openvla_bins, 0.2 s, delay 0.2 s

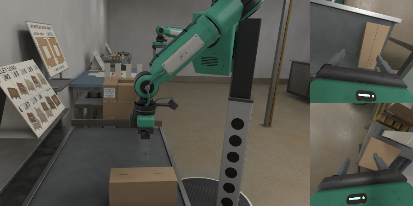R 32 -367 1986, -6 96 27, -80 11 -59, 75. L -36 146 783, -5 96 26, 12 27 -96, 99. Base. Camera 1267, 4 -97 -26

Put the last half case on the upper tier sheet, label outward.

128 128 128 128 128 128 174 128 131 123 128 128 128 230 128 128 128
